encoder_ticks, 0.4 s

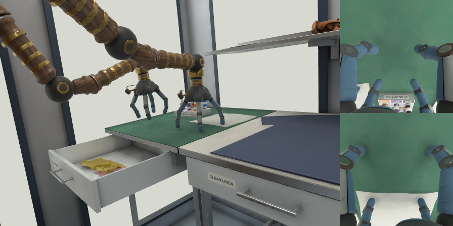R joints -23 50 28 37 -21 -84 -39, 828 -57 818, -2 0 -100, 71 71 -1, 191, tips 0 -105 179, 105 0 179, 0 105 179, -105 0 179. L joints -16 24 16 87 -7 -103 -46, 731 196 869, 11 0 -99, -70 71 -8, 119, tips 0 69 179, 69 0 179, 0 -69 179, -69 0 179. Torso joints 470. Base. Camera 1 -883 1083, 61 77 -17, 77 -63 -11
1790,2619,2369,2464,1809,1087,1606,191,0,-105,179,105,0,179,0,105,179,-105,0,179,1865,2320,2234,3034,1970,875,1522,119,0,69,179,69,0,179,0,-69,179,-69,0,179,470,0,0,2048

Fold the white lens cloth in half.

1794,2621,2368,2455,1808,1094,1607,190,0,-104,179,105,0,179,0,105,178,-105,0,179,1865,2320,2234,3032,1970,876,1522,119,0,70,179,69,0,179,0,-69,179,-69,0,179,470,0,0,2048
